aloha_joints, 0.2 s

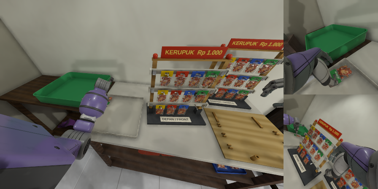R joints 94 54 -41 77 111 -67 -46, 615 -242 1043, 23 36 -91, 48 77 42, 30, tips 15 24 124, 21 69 125, 3 69 125, -12 70 121. L joints 48 27 18 87 -14 -89 79, 499 553 791, 29 4 -96, 15 -99 0, 56, tips 15 -11 125, 24 -82 126, 6 -82 125, -10 -40 66. Torso joints 382. Base. Head 29 40. Camera 175 42 1271, 67 37 -64, 49 -87 0
[0.834, 0.467, 0.312, 1.514, -0.237, -1.547, 1.386, 0.59, 0.015, -0.011, 0.125, 0.024, -0.082, 0.126, 0.006, -0.082, 0.125, -0.010, -0.040, 0.066, 1.642, 0.938, -0.716, 1.351, 1.935, -1.164, -0.802, 0.31, 0.015, 0.024, 0.124, 0.021, 0.069, 0.125, 0.003, 0.069, 0.125, -0.012, 0.070, 0.121, 0.382, 0.000, 0.000, 0.000, 0.511, 0.700]

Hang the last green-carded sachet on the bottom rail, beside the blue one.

[0.892, 0.458, 0.280, 1.413, -0.279, -1.511, 1.425, 0.59, 0.015, -0.011, 0.125, 0.024, -0.082, 0.126, 0.006, -0.082, 0.125, -0.010, -0.040, 0.065, 1.643, 0.937, -0.717, 1.349, 1.935, -1.164, -0.803, 0.31, 0.015, 0.024, 0.124, 0.021, 0.070, 0.126, 0.003, 0.070, 0.125, -0.013, 0.070, 0.122, 0.382, 0.000, 0.000, 0.000, 0.512, 0.699]
